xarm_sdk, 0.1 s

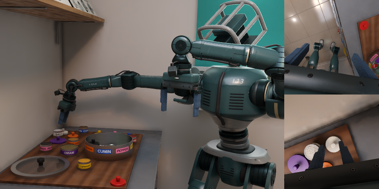R 276 -837 941, 12 -28 -95, -91 -41 1, 36. L 460 4 1154, 0 0 -100, 0 -100 0, 110. Base. Camera 1338 535 1361, -78 -61 -15, -62 79 3
right.set_servo_cartesian([276.4, -836.7, 940.9, 179.6, -17.5, -65.8])
right.set_gripper_position(280)
left.set_servo_cartesian([460.0, 3.9, 1153.8, 179.9, -0.1, 0.1])
left.set_gripper_position(850)
base.move(0.0, 0.0, 0.0)

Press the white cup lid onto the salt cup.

right.set_servo_cartesian([276.9, -836.3, 940.9, 179.5, -17.5, -65.8])
left.set_servo_cartesian([460.1, 3.9, 1153.6, 180.0, 0.0, 0.1])
base.move(0.2, -0.2, 0.0)
